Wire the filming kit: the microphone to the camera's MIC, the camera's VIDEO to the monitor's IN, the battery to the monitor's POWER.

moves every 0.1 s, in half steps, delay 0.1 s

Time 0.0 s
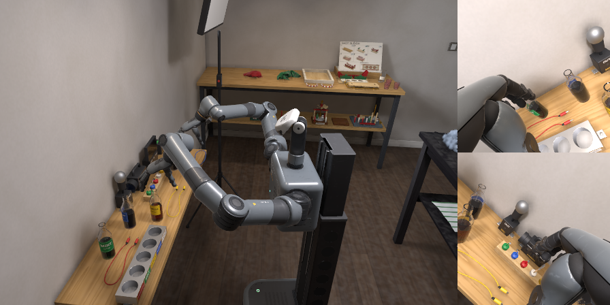C529 R454694625501600500400501497096t517487622i529606624m506607625r482607621e552672672 L433692533499600501600501503096t517513622i529394623m506393625r482393621e503669461

hold
R500496500 L500496500
R500488500e500490500 L500490500e500490500
R500478500e502476501 L500478500e500478500
R501470498e502466501 L502468501e500468500
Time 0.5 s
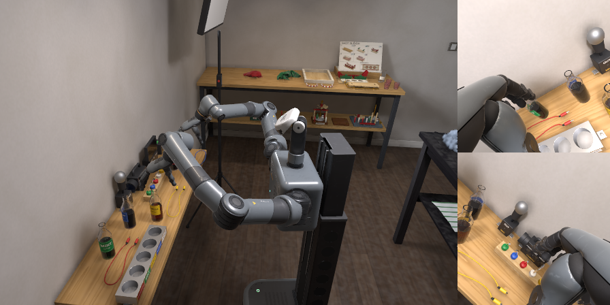C529 R454692625501600500400501497096t517487622i529606624m506607625r482607621e552671672 L432690533500600501600500503096t517513622i529394623m506393625r482393621e503669461

R503462499e500462500 L503460499e500462500
R502450501e496462500 L500452500e499456502
R500446500e493462501 L500448500e501452503
R500454500e496460500 L500454500e500456500
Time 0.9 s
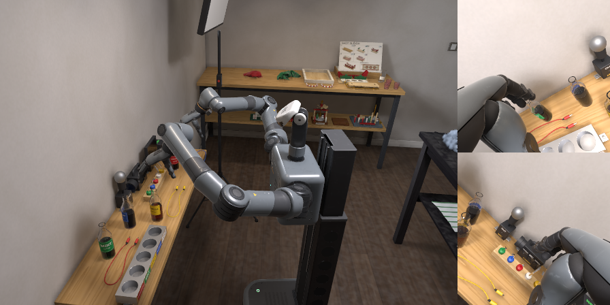C529 R454683625501600500400501497096t517487622i529606624m506607625r482607621e552663672 L433680533499600501600501503096t517513622i529394623m506393625r482393621e503660461

R500456500e500458500 L501456498e500458500
R500460500e503456499 L500460500e500460500
R500460500e500460500 L500460500e500460500
R500460500e500460500 L500458500e500458500
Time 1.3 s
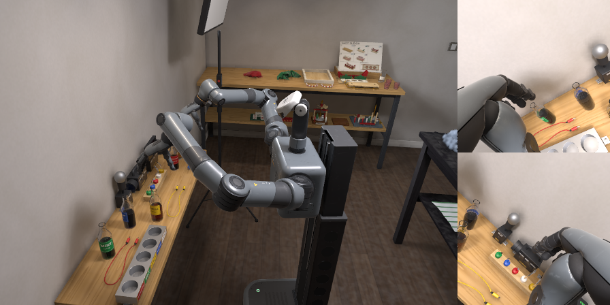C529 R454673625501600500400501497096t517487622i529606623m506607625r482607621e551654672 L433671533500600501600500503096t517513622i529394623m506393625r482393621e503651461

R500460500e500458500 L500460500e500460500
R500458500e500460500 L500460500e500460500
R501462498e500460500 L502462501e500460500
R501460498e500460500 L502460501e500460500
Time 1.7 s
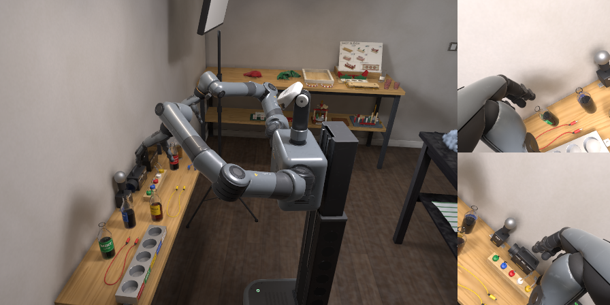C529 R454663625501600500400501497096t517487622i529606623m506607625r482607621e551643672 L433661533499600501600500503096t517513622i529394623m506393625r482393621e503639461

R500458500e500460500 L500460500e500460500
R500462500e502460501 L500462500e500462500
R500464500e503460499 L500462500e501462498
R500464500e502462501 L501462498e501462498
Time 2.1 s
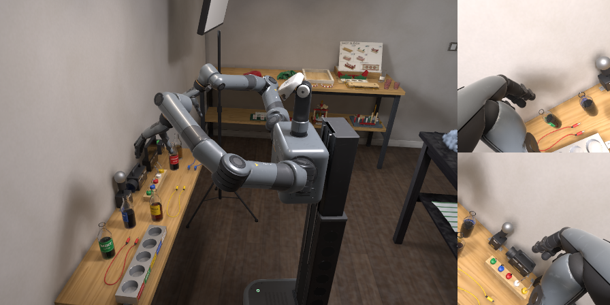C529 R454656625501600500400501497096t517487622i529606623m506607625r482607621e551636672 L433653533499600501600500503096t517513622i529394623m506393625r482393621e503633461

R500458500e500462500 L501458498e500460500
R502460501e500462500 L500460500e500462500
R502462501e502460501 L500464500e500462500
R500466500e503458499 L500464500e501462498
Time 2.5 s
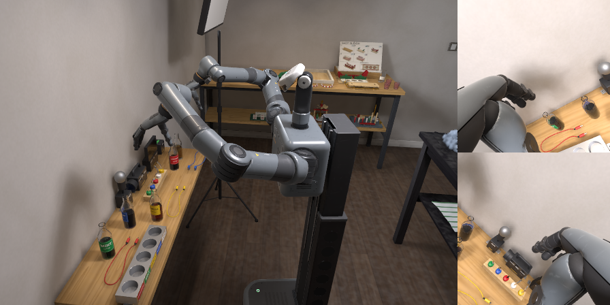C529 R454647625501600500400501497096t517487622i529606623m506607625r482607621e551628672 L433645533499600501600500503096t517513622i529394623m506393625r482393621e503624461

R500468500e504458500 L500468500e501464498
R500476500e506462500 L500476500e499470497
R500488500e504478500 L500488500e499484497
hold
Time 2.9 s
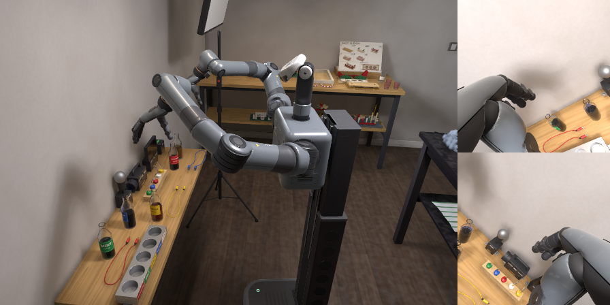C529 R454641625501600500400501497096t517487622i529606623m506607625r482607621e552619672 L433638533499600501600501503096t517513622i529394623m506393625r482393621e503616461

hold
L500498500
hold
hold
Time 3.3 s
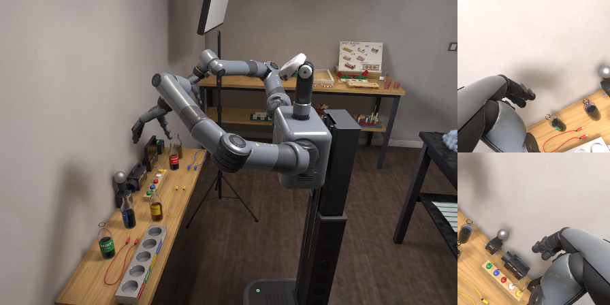C529 R454641625501600500400501497096t517487622i529606623m506607625r482607621e552618672 L433639533500600501600500503096t517513622i529394623m506393625r482393621e503616461

hold
L500502506506500500500
L500510517515498500500
L501516529525498497500
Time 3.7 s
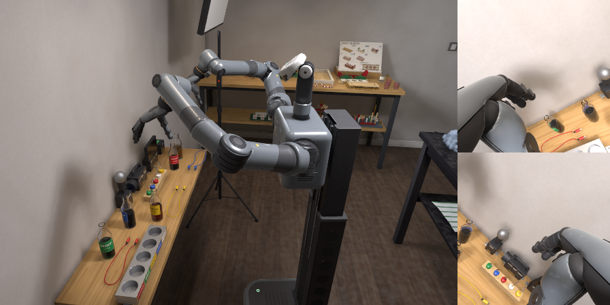C529 R454641625501600500400501497096t517487622i529606623m506607625r482607621e552618672 L433639535499600504600501503096t517513622i529394623m506393625r482393621e503616460

L503520540535496495500
L504520549546494493500
L505518558556490488500
L509512562567488484500e499550482
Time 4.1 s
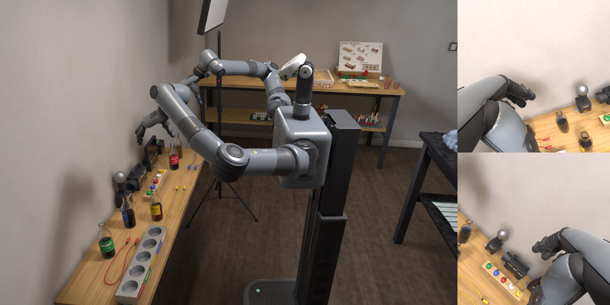C529 R454641625501600500400501497096t517487622i529606623m506607625r482607621e552618672 L433643545503594533600494506096t517513622i529394623m506393625r482393621e502623458

L511502563578484478500e506552474
L510490556587478471500
L508474544595474463500
L502460527602470455500
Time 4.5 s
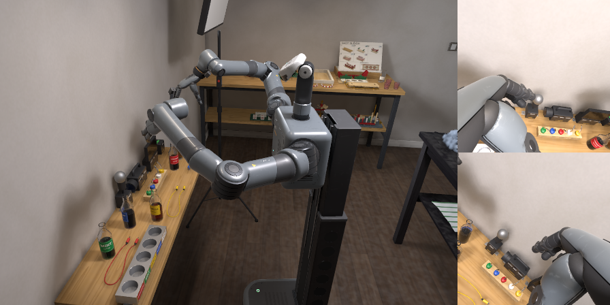C529 R454641625501600500400501497096t517487622i529606623m506607625r482607621e552618672 L436641560510557582595470509096t517513622i529394623m506393625r482393621e503635454

R501500498 L493448501608468447500e525578469
L481442473614466438500
L469442438618464433500
L457452403624464429500
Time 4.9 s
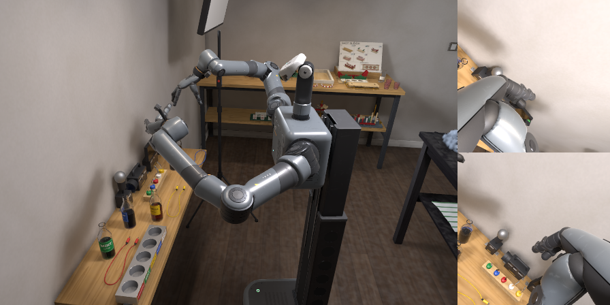C529 R454641625501600500400501497096t517487622i529606623m506607625r482607621e552618672 L432626558493476597573432488096t517513622i529394623m506393625r482393621e507652448

L450470368626464428500
L447494338628466429500
L449520316631464432500
L460550300631464437500e573566480
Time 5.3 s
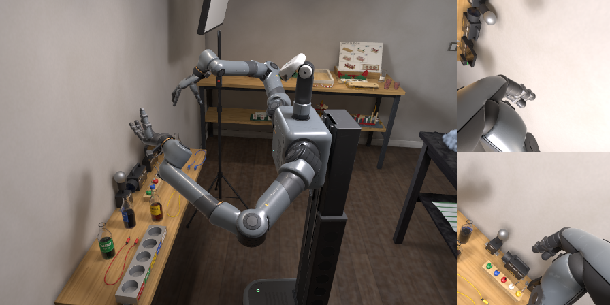C529 R454641625501600500400501497096t517487622i529606623m506607625r482607621e552618672 L420620525444425535544437435096t517513622i529394623m506393625r482393621e519669442

L477578295628462444500e578560482
L496600296625460453500e581552485
L517616304620456460500e581544487
L537626317612452468500e580536489
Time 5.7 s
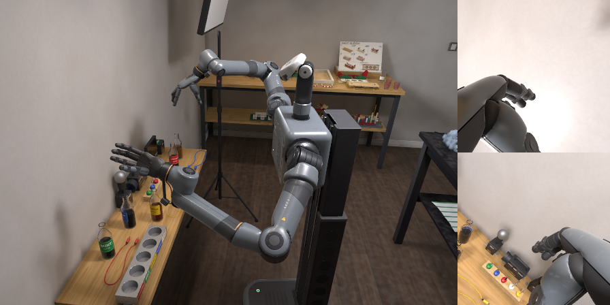C529 R454641625501600500400501497096t517487622i529606623m506607625r482607621e552618672 L415640478420461454551497414096t517513622i529394623m506393625r482393621e536681438

L556630335602448477500e577528492
L572624354593446484500e573520495
L581616375582448488500e569514495
L583606396570448492500e562510497
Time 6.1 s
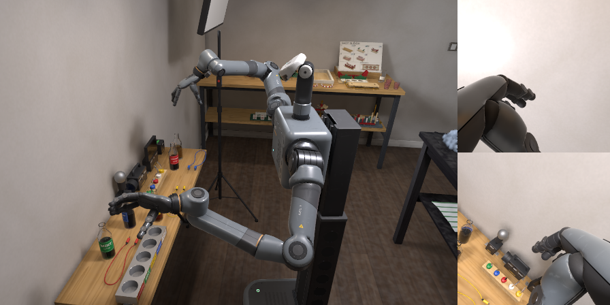C529 R454641625501600500400501497096t517487622i529606623m506607625r482607621e552618672 L429669442443524421580539454096t517513622i529394623m506393625r482393621e554687435

L583592413559450494500e553506498
L578576430547456495500e546502499
L571562447538462498500e539500501
L559548461529468499500e530500501
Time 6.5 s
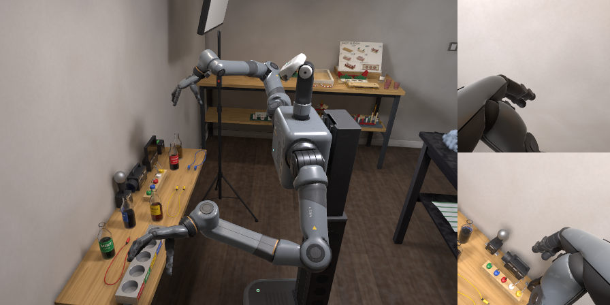C529 R454641625501600500400501497096t517487622i529606623m506607625r482607621e552618672 L448690424471559424589546502096t517513622i529394623m506393625r482393621e567689435

L544534472520474499500e520498499
L528520483512484498500e511498500
L512508492504492500500e504500500
L503502499
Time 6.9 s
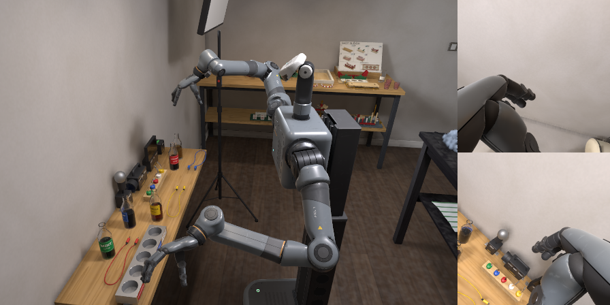C529 R454641625501600500400501497096t517487622i529606623m506607625r482607621e552618672 L457697419483569430587544522096t517513622i529394623m506393625r482393621e572688435

hold
hold
hold
B500500498
B500500494
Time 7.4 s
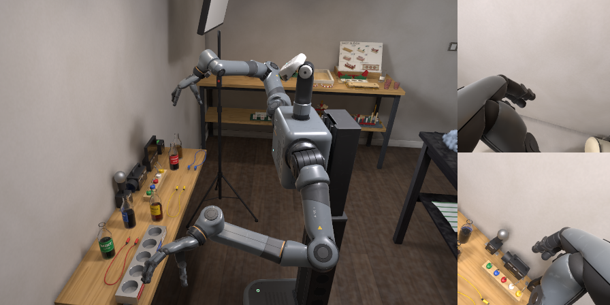C529 R454641625501600500400501497096t517487622i529606623m506607625r482607621e552618672 L457697419484569429587544523096t517513622i529394623m506393625r482393621e572689435

B500500487
B500500478
R501500503 L499498502 B500500471
B500500465
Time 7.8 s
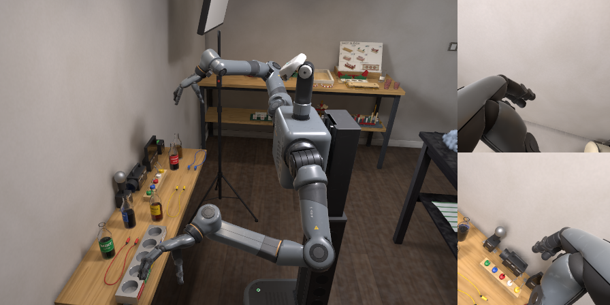C529 R457641629501600500400501501096t517487622i529606623m506607625r482607621e557618673 L453697423481569430587544520096t517513622i529394623m506393625r482393621e568689435

R501500503 L499500502 B500500460
B500500454
L499500502 B500500448
R501500503 B500500442
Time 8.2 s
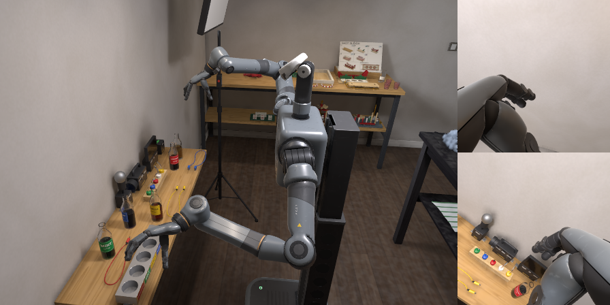C529 R467641644501600500401501513096t517487622i529606623m506607625r482607621e572618675 L438697440473569433589544509096t517513622i529394623m506393625r482393621e554689438

R503500503 B500500438
B500500433
B500500429
B500500425
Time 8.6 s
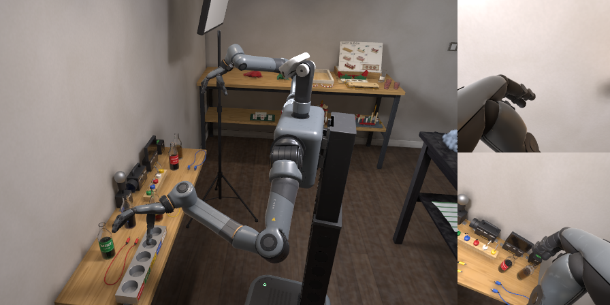C529 R487641664501600500405501531096t517487622i529606623m506607625r482607621e596618675 L420697469461569439589544492096t517513622i529394623m506393625r482393621e533689446

B500500423
B500500420
B500500418
L501498503500502500500 B500500416
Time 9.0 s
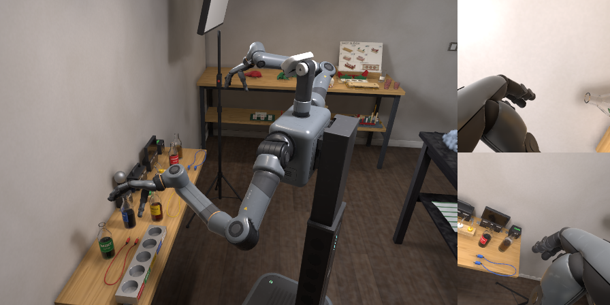C529 R516641683501600500415501552096t517487622i529606623m506607625r482607621e625618668 L405697509448569450585544472096t517513622i529394623m506393625r482393621e511689460

B500500416
B500500416
B500500416
B500500417
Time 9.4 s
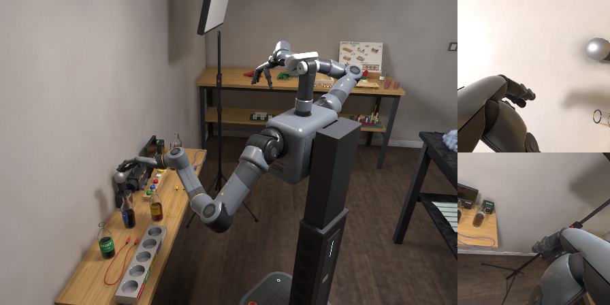C529 R552641696501600500431501572096t517487622i529606623m506607625r482607621e653618654 L401697556436569465575544451096t517513622i529394623m506393625r482393621e490689481

B500500419
L501500498 B500500422
B500500425
B500500428
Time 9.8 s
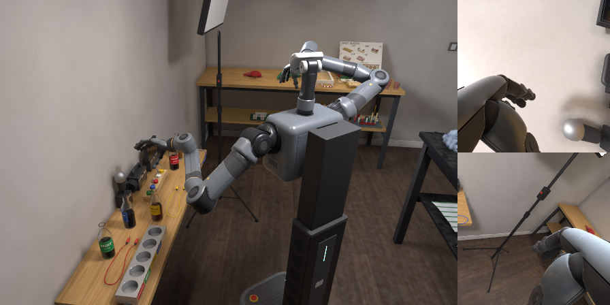C529 R589641699500600499451501587096t517487622i529606623m506607625r482607621e677618634 L408697601430569482560544434096t517513622i529394623m506393625r482393621e476689506

B500500432
L498500499 B500500437
B500500442
B500500447
